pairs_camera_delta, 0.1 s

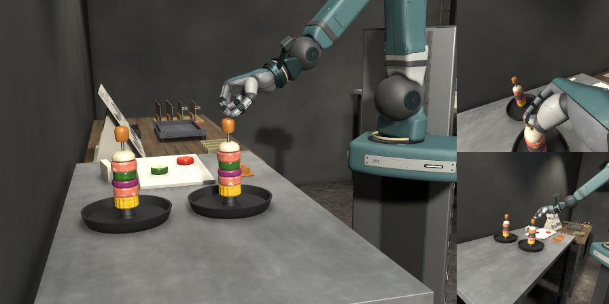R 3 -80 1065, -29 77 -56, -92 -6 39, 0, tips 16 38 122, 18 49 120, 7 46 62. Base. Camera 1200, -3 -98 -21

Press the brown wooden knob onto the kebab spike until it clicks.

position x=-2 y=+7 z=+2 rotation rx=+0.0 ry=-0.1 rz=-0.2 thumb thumb_x=+1 thumb_y=+2 thumb_z=+0 index index_x=-1 index_y=+5 index_z=+2 middle middle_x=+0 middle_y=-1 middle_z=+3 | base forward=+0 left=+0 turn_left=+0.0
